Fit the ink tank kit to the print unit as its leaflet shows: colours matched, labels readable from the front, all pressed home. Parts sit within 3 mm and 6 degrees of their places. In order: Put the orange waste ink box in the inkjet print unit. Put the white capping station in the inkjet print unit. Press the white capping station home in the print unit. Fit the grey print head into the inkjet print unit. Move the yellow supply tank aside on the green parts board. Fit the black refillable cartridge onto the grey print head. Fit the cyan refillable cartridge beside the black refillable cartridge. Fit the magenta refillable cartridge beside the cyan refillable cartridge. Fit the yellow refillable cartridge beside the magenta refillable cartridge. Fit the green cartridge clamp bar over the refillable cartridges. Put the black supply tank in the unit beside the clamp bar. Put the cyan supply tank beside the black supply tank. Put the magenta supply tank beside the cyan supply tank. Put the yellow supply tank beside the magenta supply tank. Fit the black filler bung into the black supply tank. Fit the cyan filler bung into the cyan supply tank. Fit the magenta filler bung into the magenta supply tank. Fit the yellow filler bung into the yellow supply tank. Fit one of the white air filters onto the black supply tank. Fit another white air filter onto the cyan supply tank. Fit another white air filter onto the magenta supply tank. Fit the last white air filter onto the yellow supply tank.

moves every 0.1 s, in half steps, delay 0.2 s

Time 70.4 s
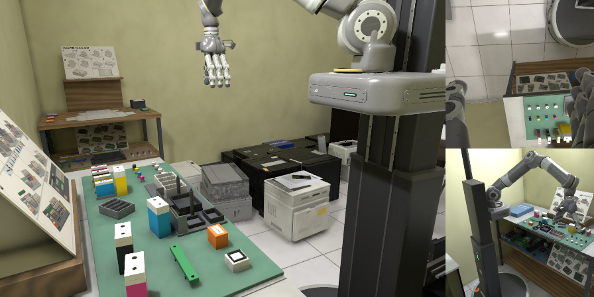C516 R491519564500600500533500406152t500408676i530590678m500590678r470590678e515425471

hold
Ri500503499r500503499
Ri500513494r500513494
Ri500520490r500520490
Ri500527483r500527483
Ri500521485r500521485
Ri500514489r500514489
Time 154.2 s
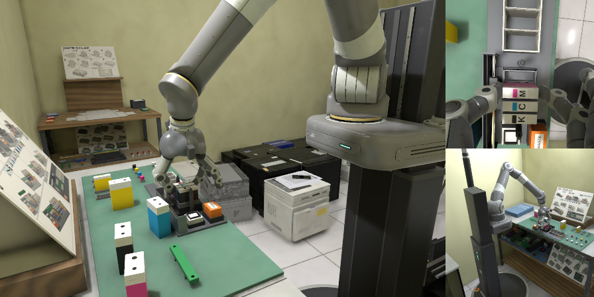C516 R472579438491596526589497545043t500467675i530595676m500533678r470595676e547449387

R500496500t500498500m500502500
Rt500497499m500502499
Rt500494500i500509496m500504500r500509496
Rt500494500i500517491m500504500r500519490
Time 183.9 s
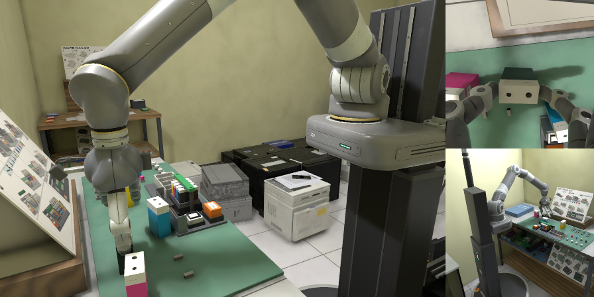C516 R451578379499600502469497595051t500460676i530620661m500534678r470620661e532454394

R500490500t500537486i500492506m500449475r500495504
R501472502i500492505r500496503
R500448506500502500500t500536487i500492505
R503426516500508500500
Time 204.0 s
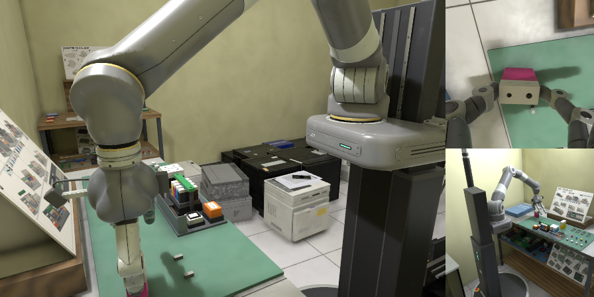C516 R464578353500600502473498596049t500462676i530621661m500534677r470620660e541456385

R499466504i500492506r500492506
R500440517500506500500i500492505r500492505
R499416539500514500500i500492505r500492505
R495410565500522500500i500492505r500492505
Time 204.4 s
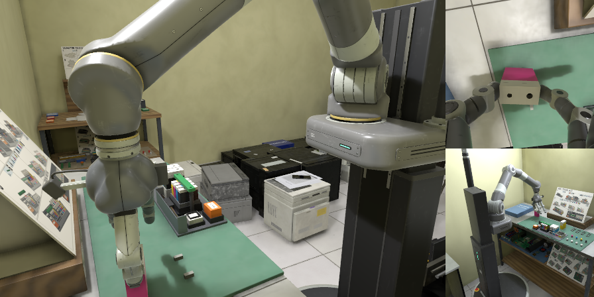C516 R463573354500600502473498596049t500463675i530611668m500534677r470611668e541455386

R493416589500528500500i500492505r500492505
R492430606502534499500i500494503r500492504
R492442613501538497500
R490452618501540497500
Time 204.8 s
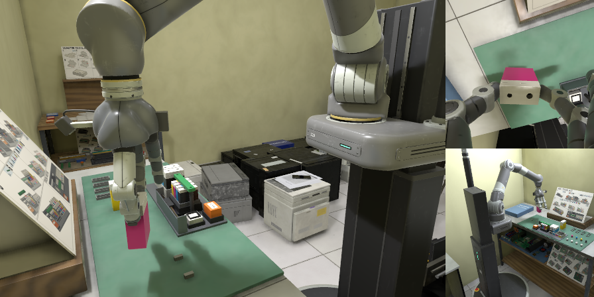C516 R462554370499600502492498600049t500463675i530601674m500534677r470601674e547443395

R490460624502540499500i500497501r500497501
R491468626502540499500
R493474625502542499500i500496501
R491480626500542500500
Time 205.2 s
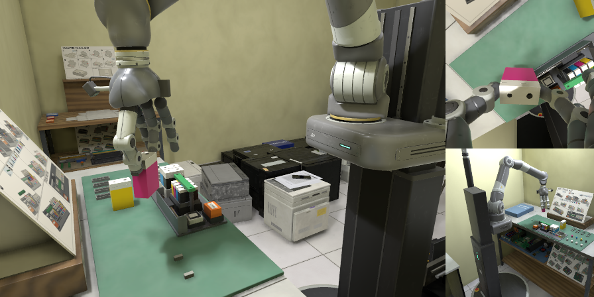C516 R460544396500600502522498597049t500463675i530597675m500534677r470596676e550435405

R491484626500542500500
R491488628501542497500e481502519
R491494628501542497500
R491500626502542499500
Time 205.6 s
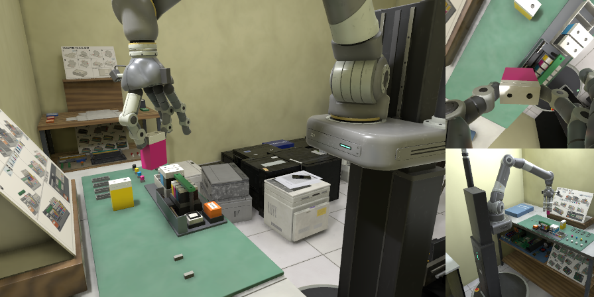C516 R459540425501600501553498585049t500463675i530594676m500534677r470595676e548431413

R491506628502542499500
R492516623502540499500
R491528620503540501500
R492542598501532502500
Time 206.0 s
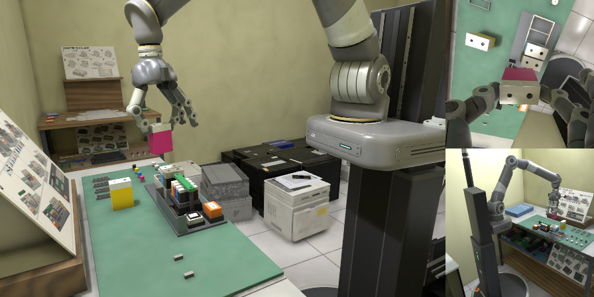C516 R457542456503600501580497560049t500463675i530594676m500534677r470595676e538435419

R496556563501520502500
R498570530503510501500
R501580508
R499574498500500500500
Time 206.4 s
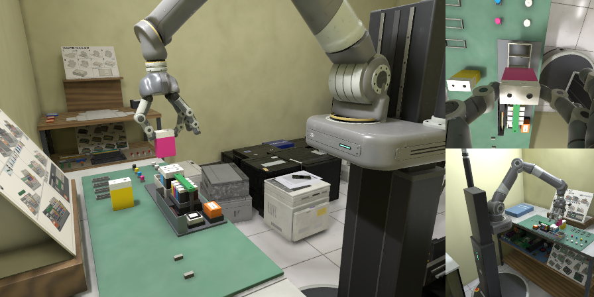C516 R455554472503600501589497545049t500463675i530594676m500534677r470595676e528442422

R501552497
R501528497
hold
hold
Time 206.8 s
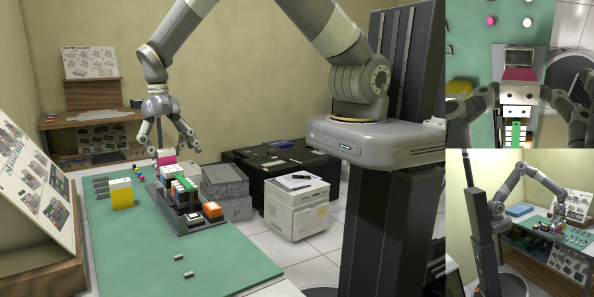C516 R455566472503600501589497545049t500463675i530594676m500534677r470595676e522447422

R499498498501500502500
hold
hold
R500506500
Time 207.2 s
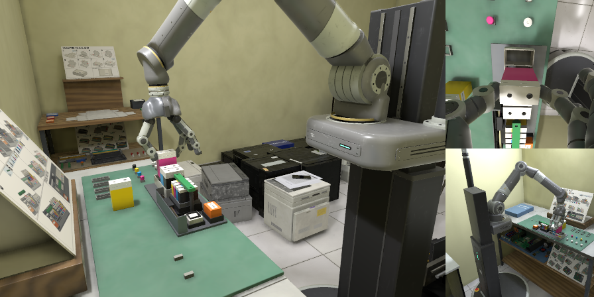C516 R455566472502600501589498545049t500463675i530594676m500534677r470595676e523447422

R499512498
R499510498
R499506498
R500506500
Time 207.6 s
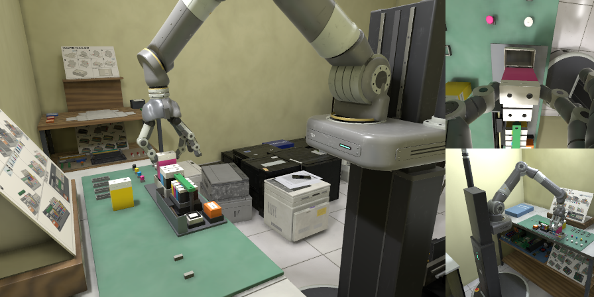C516 R455568472502600501589498545049t500463675i530594676m500534677r470595676e522447422

R500506500
R500508500
R502508499
hold
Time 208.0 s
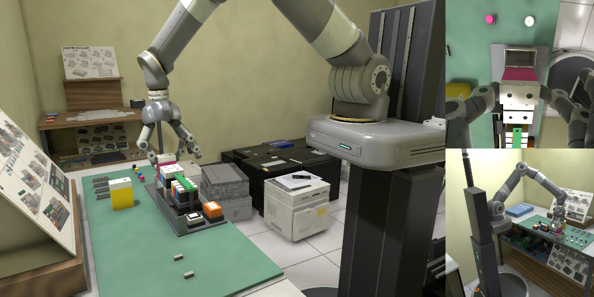C516 R455570472502600501589498545049t500463675i530594676m500535677r470595676e521448421

R500500500
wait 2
R500508500
R500518500
R500520500
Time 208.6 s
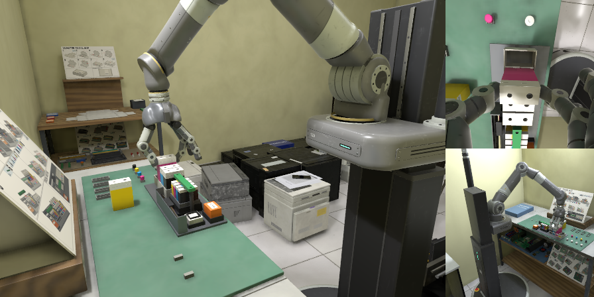C516 R455571471502600501589498545049t500463675i530594676m500535677r470595676e521449421

R500518500
R500514500
R500510500
hold
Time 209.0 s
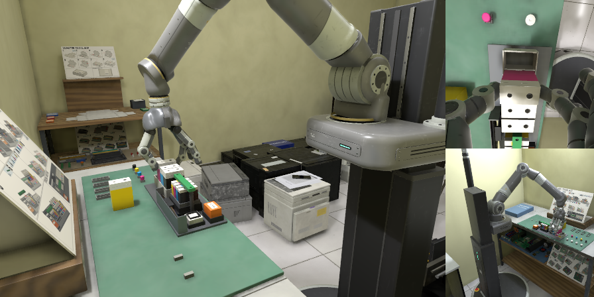C516 R455575472502600501589498545049t500463675i530594676m500535677r470595676e519451421

R502502499
hold
hold
R500502500t500527491m500460484
